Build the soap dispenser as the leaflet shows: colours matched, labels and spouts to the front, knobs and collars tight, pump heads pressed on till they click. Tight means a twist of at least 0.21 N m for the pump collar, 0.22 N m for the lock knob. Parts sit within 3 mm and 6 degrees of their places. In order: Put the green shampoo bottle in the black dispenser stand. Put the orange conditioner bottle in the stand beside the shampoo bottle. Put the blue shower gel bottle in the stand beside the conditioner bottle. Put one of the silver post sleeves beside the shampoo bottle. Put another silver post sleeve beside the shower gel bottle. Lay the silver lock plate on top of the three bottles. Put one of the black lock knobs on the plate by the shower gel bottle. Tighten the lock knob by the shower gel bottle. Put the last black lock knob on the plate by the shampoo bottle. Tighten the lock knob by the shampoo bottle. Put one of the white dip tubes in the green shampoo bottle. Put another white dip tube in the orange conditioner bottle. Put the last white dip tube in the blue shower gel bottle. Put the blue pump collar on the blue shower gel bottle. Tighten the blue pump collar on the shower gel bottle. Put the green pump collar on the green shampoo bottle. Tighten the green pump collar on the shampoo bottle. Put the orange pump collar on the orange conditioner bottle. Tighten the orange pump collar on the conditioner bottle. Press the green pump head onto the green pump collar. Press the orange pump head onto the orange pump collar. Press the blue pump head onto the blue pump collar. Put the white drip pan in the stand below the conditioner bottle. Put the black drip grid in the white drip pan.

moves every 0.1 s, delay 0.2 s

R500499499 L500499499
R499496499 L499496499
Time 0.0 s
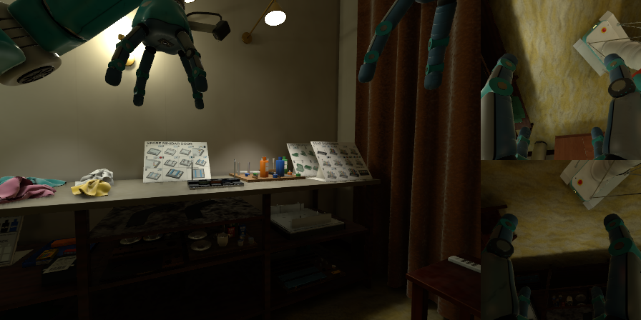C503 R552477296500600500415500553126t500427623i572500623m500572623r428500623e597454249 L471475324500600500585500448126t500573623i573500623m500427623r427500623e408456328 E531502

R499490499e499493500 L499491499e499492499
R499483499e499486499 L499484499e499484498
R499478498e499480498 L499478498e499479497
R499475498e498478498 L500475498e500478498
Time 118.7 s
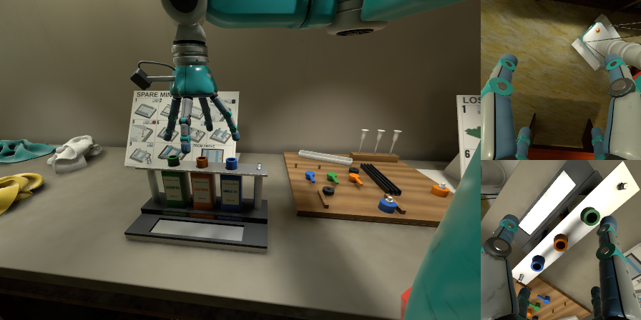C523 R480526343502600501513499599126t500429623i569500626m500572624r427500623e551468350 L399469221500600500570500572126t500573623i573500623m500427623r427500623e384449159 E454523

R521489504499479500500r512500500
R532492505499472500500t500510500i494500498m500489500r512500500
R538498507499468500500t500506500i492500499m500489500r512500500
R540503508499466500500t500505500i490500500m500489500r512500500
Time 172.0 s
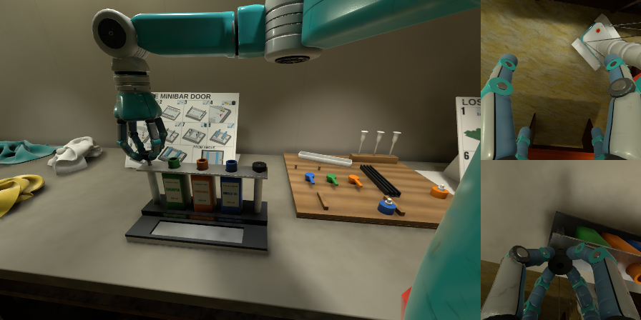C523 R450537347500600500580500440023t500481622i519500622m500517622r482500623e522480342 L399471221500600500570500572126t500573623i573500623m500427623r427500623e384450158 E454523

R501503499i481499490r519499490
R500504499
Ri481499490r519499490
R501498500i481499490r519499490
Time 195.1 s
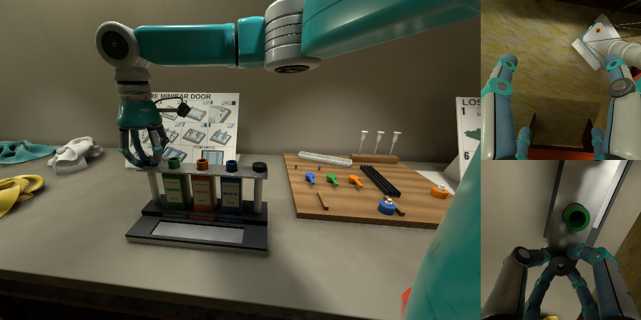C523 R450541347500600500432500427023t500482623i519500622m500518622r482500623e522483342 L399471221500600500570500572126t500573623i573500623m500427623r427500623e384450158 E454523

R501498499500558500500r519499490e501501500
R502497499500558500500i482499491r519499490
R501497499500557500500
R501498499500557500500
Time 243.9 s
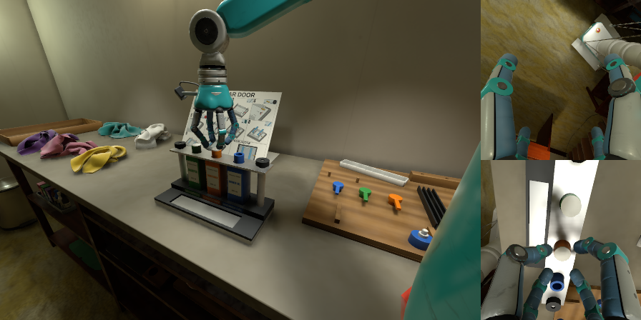C523 R487533358500600500592500540036t500476623i529500623m500525623r476500623e551450346 L399471221500600500570500572126t500573623i573500623m500427623r427500623e384450158 E454523

hold
R503496499t500499500i500500501r499500500
R512490500i501500500m500501500
R525486501e524490497
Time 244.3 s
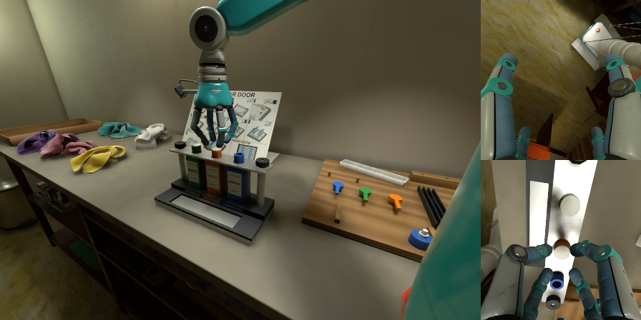C523 R487532358500600500592500540035t500476623i524500623m500524623r476500623e552449346 L399471221500600500570500572126t500573623i573500623m500427623r427500623e384450158 E454523

R541487501e539491495
R553490501e551494492
R559494502e555498488
R560496502e555501484
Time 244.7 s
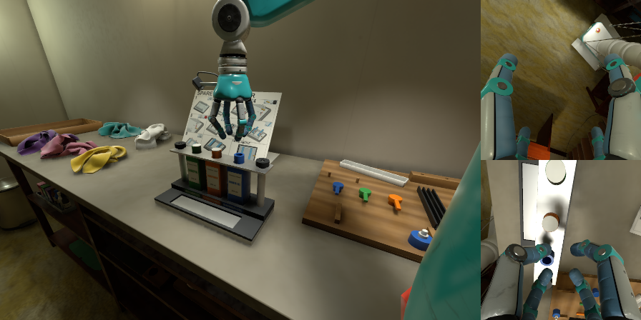C523 R497529359500600500592500540036t500475623i525500623m500525623r476500623e562446345 L399471221500600500570500572126t500573623i573500623m500427623r427500623e384450158 E454523

R559497501
R559498502
R559500502
R560501502
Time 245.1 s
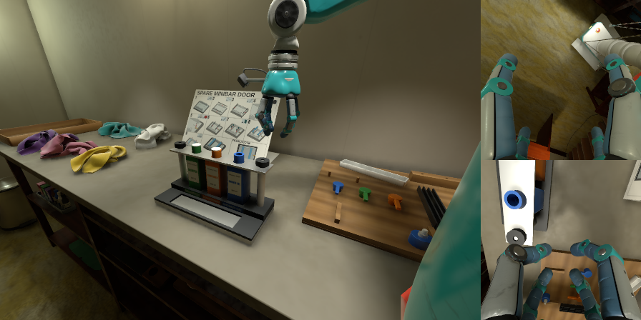C523 R526527360500600500592500540036t500475623i525500623m500525623r475500623e587447338 L399471221500600500570500572126t500573623i573500623m500427623r427500623e384450158 E454523

R560501502
R559501502
R559501502
R559501502
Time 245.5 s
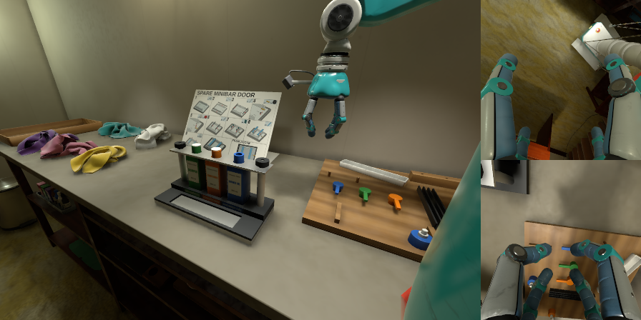C523 R548528361500600500592500540036t500475623i525500623m500525623r475500623e607451325 L399471221500600500570500572126t500573623i573500623m500427623r427500623e384450158 E454523

R559501502e525509466
R559501502e522511467
R559501502e517509471
R559501502e513506474
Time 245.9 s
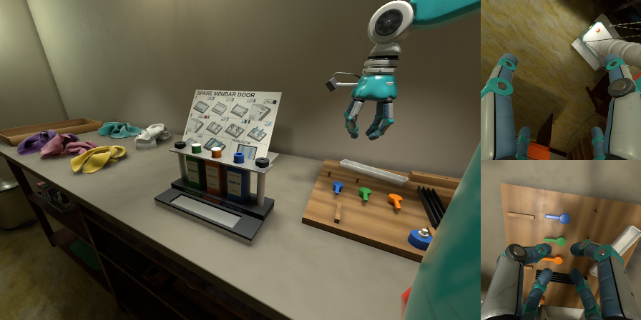C523 R577529362500600500592500540036t500475623i525500623m500525623r475500623e620454310 L399471221500600500570500572126t500573623i573500623m500427623r427500623e384450158 E454523

R558501502
R558501502e505495484
R558501502e502490489
R559501502e500491495
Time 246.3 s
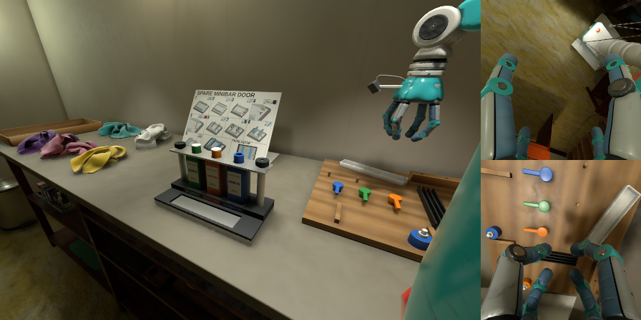C523 R603530363500600500592500540036t500475623i525500623m500525623r475500623e627458298 L399471221500600500570500572126t500573623i573500623m500427623r427500623e384450158 E454523

R559502502e499494500
R559502503e497495505
R558501503
R558501502
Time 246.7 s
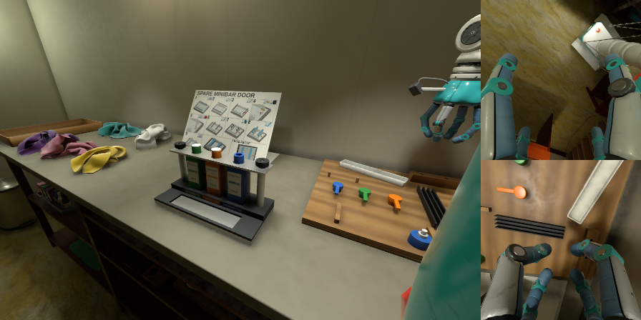C523 R629532363500600500592500539036t500475623i525500623m500525623r475500623e627454295 L399471221500600500570500572126t500573623i573500623m500427623r427500623e384450158 E454523

R557501502500500500500
R553501502e495520520
R540500502e495522517
R528499502e494522513
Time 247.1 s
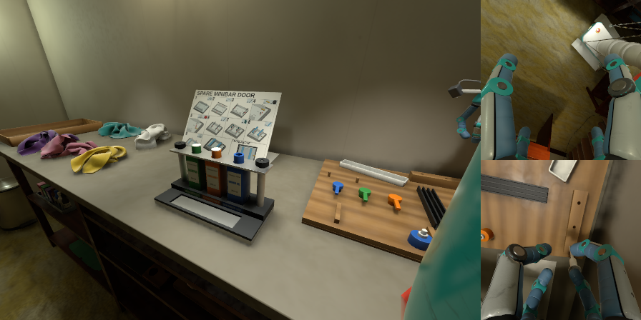C523 R654532364500600500592501539036t500475623i525500623m500525623r475500623e625457301 L399471221500600500570500572126t500573623i573500623m500427623r427500623e384450158 E454523

R518499500e496518508
hold
hold
hold
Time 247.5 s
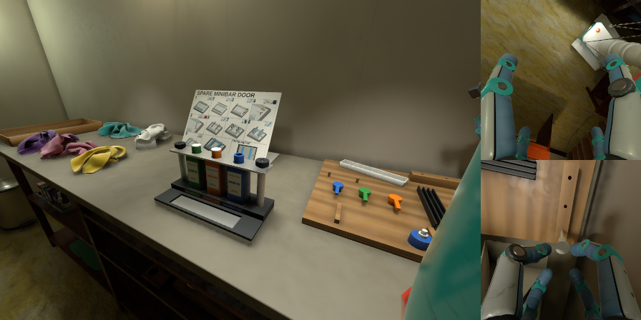C523 R665533365500600500592500540036t500475623i525500623m500525623r475500623e624466307 L399471221500600500570500572126t500573623i573500623m500427623r427500623e384450158 E454523

R500499501
R500506502
R499514502
R499519502
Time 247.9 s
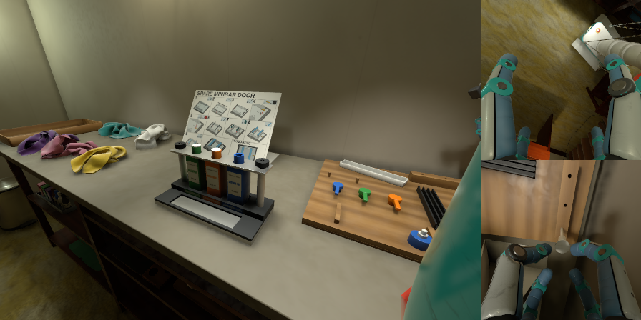C523 R665534365500600500592500540036t500475623i525500623m500525623r475500623e623467307 L399471221500600500570500572126t500573623i573500623m500427623r427500623e384450158 E454523

R500519501
R500515501
R500510500
R500505499
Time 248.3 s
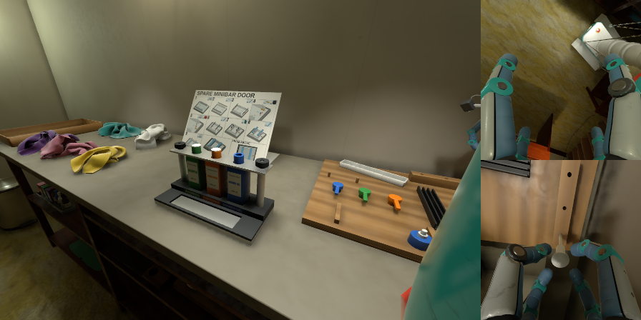C523 R665542366500600500592500540036t500475623i525500623m500525623r475500623e622475309 L399471221500600500570500572126t500573623i573500623m500427623r427500623e384450158 E454523

hold
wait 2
Rt500506500i496500500m500495500r505500500
hold
Rt500506500i496500500m500495500r505500500
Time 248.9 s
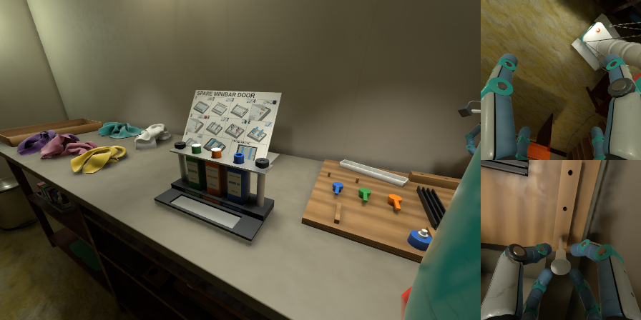C523 R665544366500600500592500540036t500475623i525500623m500525623r475500623e622478309 L399471221500600500570500572126t500573623i573500623m500427623r427500623e384450158 E454523

Rt500506500i495500500m500495500r506500500
Rt500506500m500495500r505500500
Rt500506500i495500500m500495500r506500500
Rt500506500i495500500m500494500r506500500
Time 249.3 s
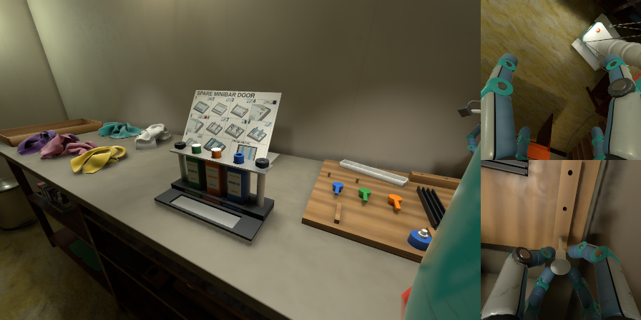C523 R665544366500600500592500540024t500483624i521500623m500520623r481500623e622478309 L399471221500600500570500572126t500573623i573500623m500427623r427500623e384450158 E454523

Rt500506500i495500500m500494500r506500500
Rt500506500i495500500m500494500r506500500
Rt500501499i495500500m500499499r506500499
Ri495500500r502500499
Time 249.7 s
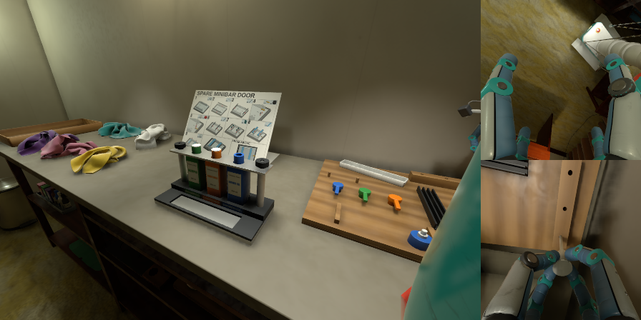C523 R665544366500600500592500540012t500489624i515500623m500515624r487500624e622478309 L399471221500600500570500572126t500573623i573500623m500427623r427500623e384450158 E454523

Rt500506497i497500498m500493497r505500497
Rt500510496i492500495m500487495r510500495
Rt500512495i488500493m500483492r515500492
Rt500512494i487500493m500482491r515500492
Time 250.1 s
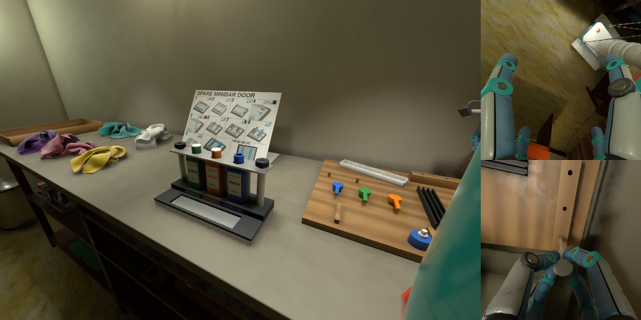C523 R665544366500600500592500540012t500490624i513500624m500515624r489500624e622478309 L399471221500600500570500572126t500573623i573500623m500427623r427500623e384450158 E454523

R500491500
R500478500m500483491e504495494
R493467499e510491487
R483462498e513482477
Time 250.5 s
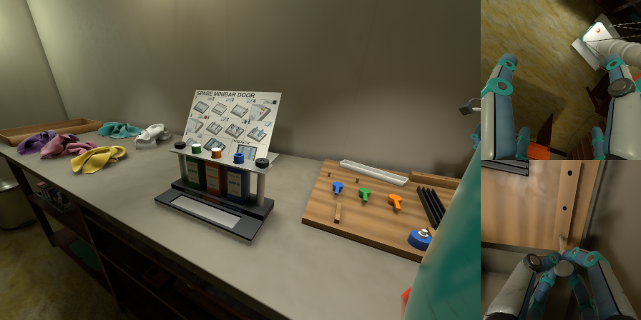C523 R665542366500600500592500540009t500492624i512500623m500514624r490500623e622478309 L399471221500600500570500572126t500573623i573500623m500427623r427500623e384450158 E454523

R468466497e515480471
R453475495500499500500e513481470 Le500501499
R445482495500498500500e508474475
R442486495500498501500e503467484
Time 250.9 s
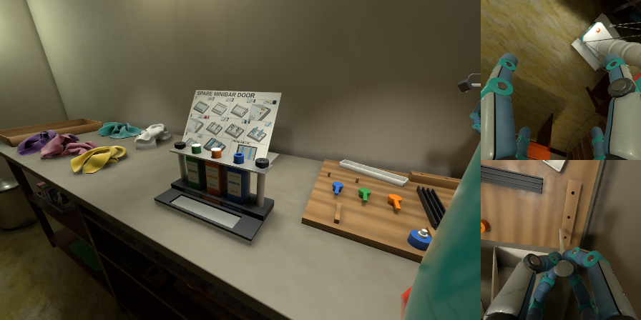C523 R654528365501600500592499540009t500492624i512500623m500514624r491500623e627471300 L399471221500600500570500572126t500573623i573500623m500427623r427500623e384450158 E454523

R441489494e499467490
R441489494500499501500e498477495
R442489494500498501500
R442489495
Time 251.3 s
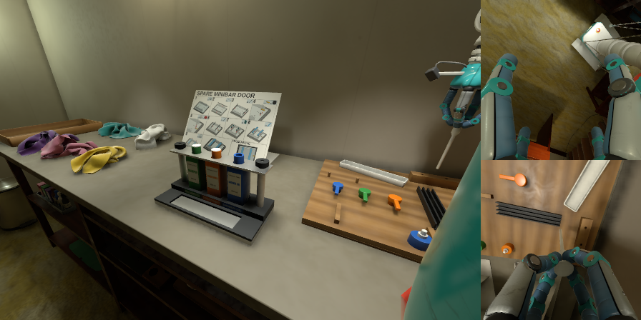C523 R632523363501600500591499542009t500492624i512500623m500514624r491500623e629458291 L399471221500600500570500572126t500573623i573500623m500427623r427500623e384450158 E454523

R442489495500499501500
R442489495
R443489494499498500500e494499517
R443489494e493500520
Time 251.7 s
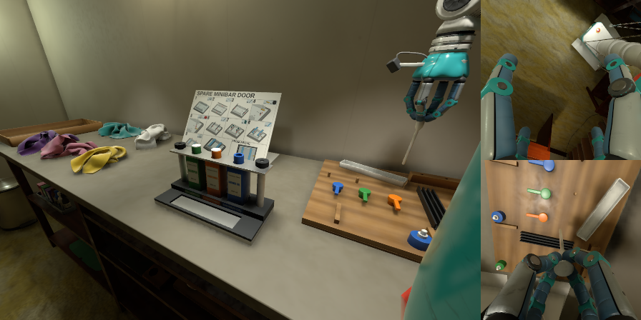C523 R603518361500600501590500544009t500492624i512500623m500514624r491500623e628454292 L399471221500600500570500572126t500573623i573500623m500427623r427500623e384450158 E454523

R443489495500499501500i487501492r514501492e490498524
R442489495500499501500e487496528
R442489495500498500500t500510494i487501493r514501492
R442489494
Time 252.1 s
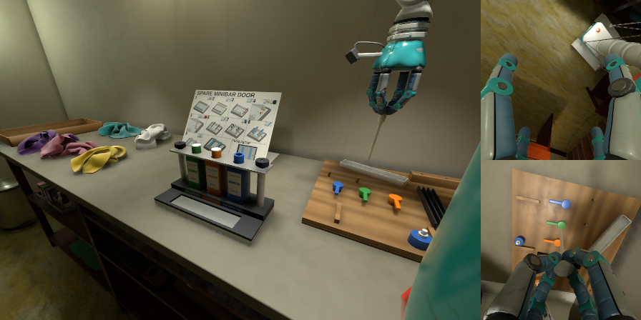C523 R578514358500600500589500546009t500492624i512500622m500514624r491500623e624453301 L399471221500600500570500572126t500573623i573500623m500427623r427500623e384450158 E454523

R442489494500499501500i487501493r514501492
R443489494500499501500i487501493r514501492
R443490494500498500500t500510495i487501493r514501492
R442490494i487501493r514501492
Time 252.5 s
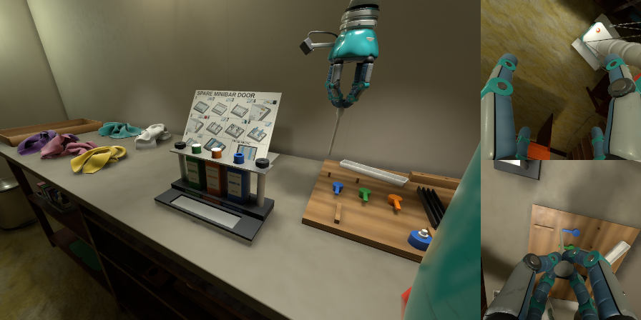C523 R552510356500600500588500547009t500492623i512500622m500514624r491500623e615450316 L399471221500600500570500572126t500573623i573500623m500427623r427500623e384450158 E454523

R442490495500499501500i487501493r514501492
R442490494500499501500i487501493r514502492
R443492494500499501500i487502493r514502492
R444493494500498501500i487502493r514502492e450492521
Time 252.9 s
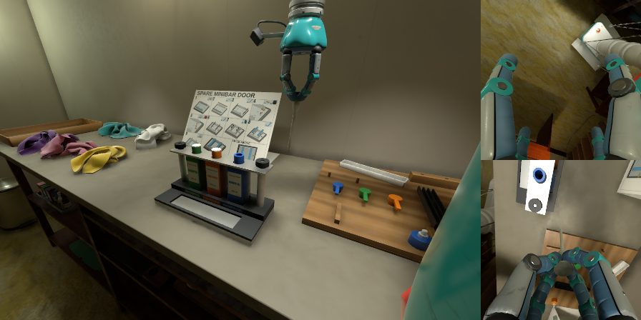C523 R527506354501600500587500549009t500492624i512500622m500514624r491500623e598447331 L399471221500600500570500572126t500573623i573500623m500427623r427500623e384450158 E454523

R452496495i487502493r514502492
R464499496i487502493r514502492
R479501497i487502493r514502492
Ri487502493r514502492
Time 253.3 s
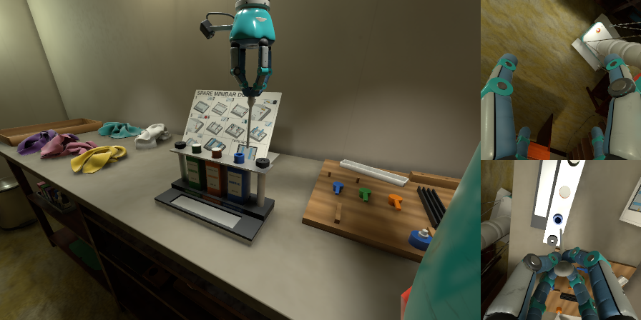C523 R504505351500600500586500551009t500492624i512500622m500514624r491500623e577444341 L399471221500600500570500572126t500573623i573500623m500427623r427500623e384450158 E454523

R500499499i487502493r514502492
Ri487502493r514502492
Ri487502493r514502492
R501499500i487502493r514502492
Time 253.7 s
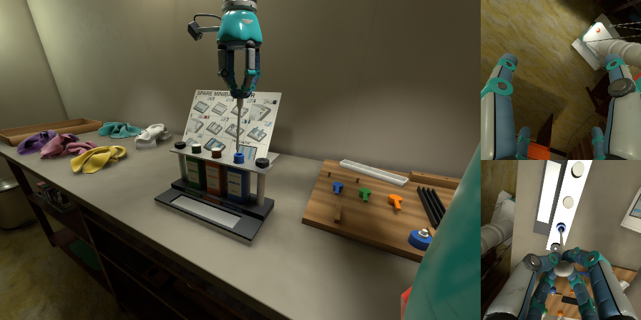C523 R500505351500600500586500551009t500492624i512500622m500514624r491500623e572445343 L399471221500600500570500572126t500573623i573500623m500427623r427500623e384450158 E454523

R503500500i487502493r514502493
R505501499i487502493r514502493
R504503499i487502493r514502492
R501504499i487502493r514502492
R500504499i487502493m500482491r514502492
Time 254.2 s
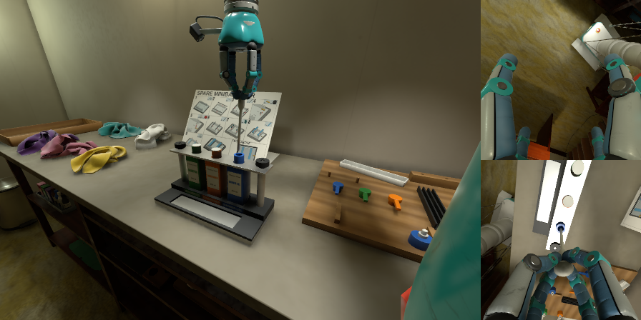C523 R501506351500600500586500551009t500492624i512500622m500514624r490500623e573445343 L399471221500600500570500572126t500573623i573500623m500427623r427500623e384450158 E454523

R500504500i487502493r514502492
R501504500i487502493r514502492
R501503499i487502493r514502492
Ri487502493r514502492
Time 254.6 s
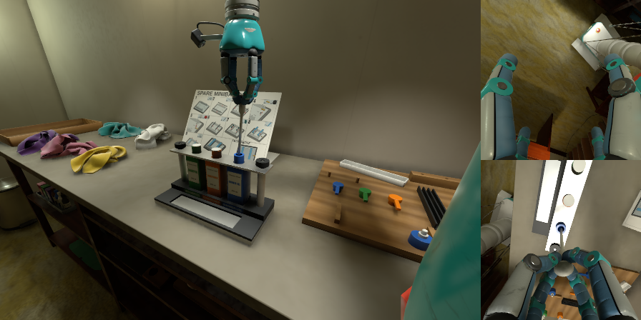C523 R501509351500600500586500551009t500492624i512500622m500514624r491500624e573446343 L399471221500600500570500572126t500573623i573500623m500427623r427500623e384450158 E454523

Ri487502493r514502492
Ri487502493r514502492
Ri487502493r514502492
R500503500i487502493r514502492
R499513500i487502493r514502492
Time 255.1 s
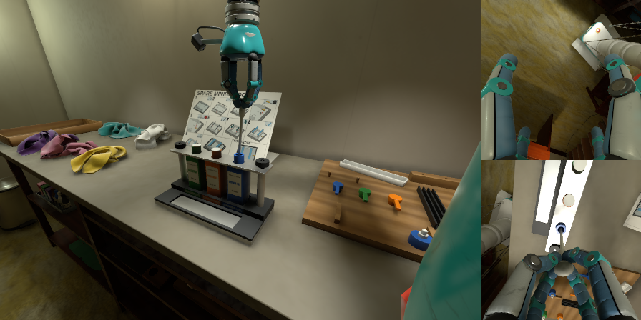C523 R501510351500600500586500551009t500492624i512500622m500514624r491500624e573446343 L399471221500600500570500572126t500573623i573500623m500427623r427500623e384450158 E454523

R498524499i487502493r514503492
R498534498i487502493r514503492
R498538498i487503493r514503492
R498534499i487503493r514503492
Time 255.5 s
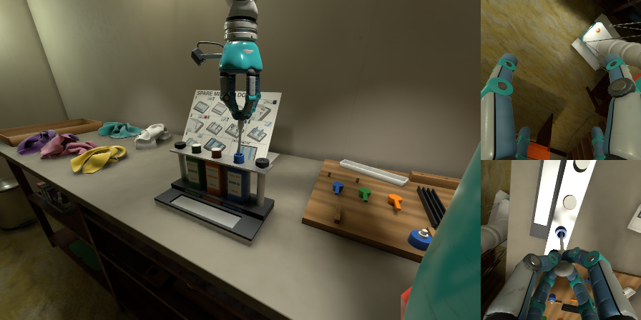C523 R501516351500600500586500551009t500492624i512500622m500514624r491500624e572448344 L399471221500600500570500572126t500573623i573500623m500427623r427500623e384450158 E454523

R499526499i487503493r514503492e492507503
R500517499i487503493r514503492
R500510499i487503493r514503492
R500508499i487503493m500482490r514503492
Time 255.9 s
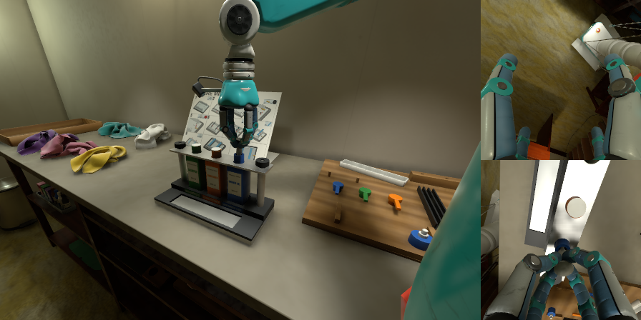C523 R500532350500600500586500551009t500492624i512500622m500514624r491500624e568453346 L399471221500600500570500572126t500573623i573500623m500427623r427500623e384450158 E454523

R501506500i487503493r514503492
R501502500t500509495i487503493r514503492
Ri487503493r514503492
Ri487503493r514503492
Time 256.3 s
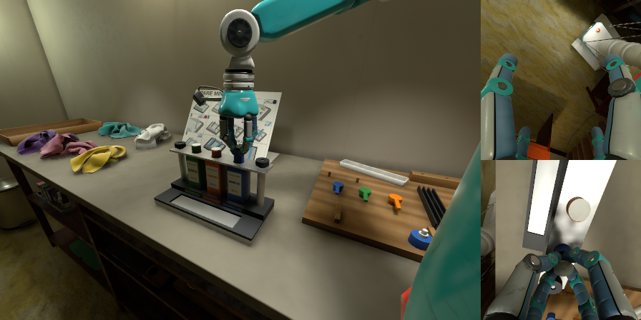C523 R500536350500600500586500551008t500492624i512500622m500514624r491500624e567455347 L399471221500600500570500572126t500573623i573500623m500427623r427500623e384450158 E454523

Ri487503493r514503492
Rt500505498i493502497m500490496r508502496
R501500499t500501500i499500500m500499500r501500500
R501501499t500499500i501500500m500501500r499500500
R501503500t500498500i502500500m500503500r498500500
R501504500t500497499i503500499m500504500r497500499
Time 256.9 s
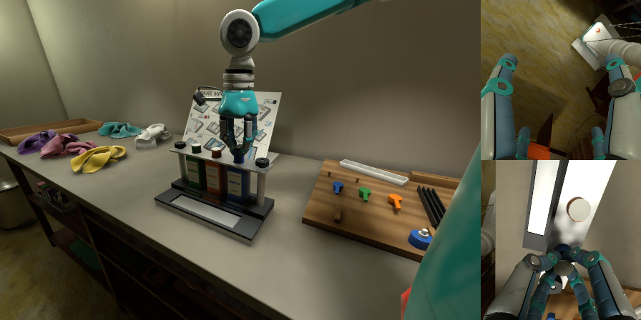C523 R500536350500600500586500551010t500491624i513500623m500514624r490500624e567455347 L399471221500600500570500572126t500573623i573500623m500427623r427500623e384450158 E454523

R501504500t500492499i507500499m500508500r492500499
Rt500485498i516500500m500515500r487500499
R501501500t500489499i518500501m500517501r489500500
R501495500i509500501m500518502r493500500
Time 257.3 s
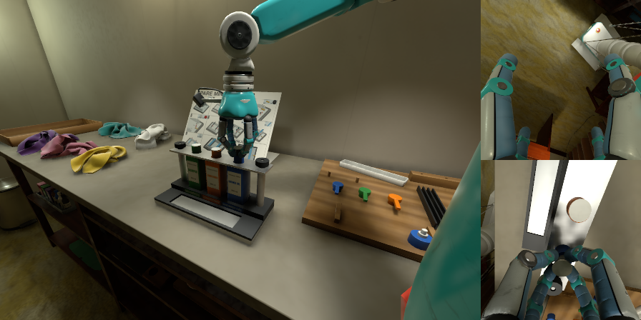C523 R500536351500600500586500551017t500484624i517500622m500515621r485500623e567455347 L399471221500600500570500572126t500573623i573500623m500427623r427500623e384450158 E454523

R501486500t500499500i499500500m500505501
R501481499i495500500m500496500
R500482498m500493500
R500487499
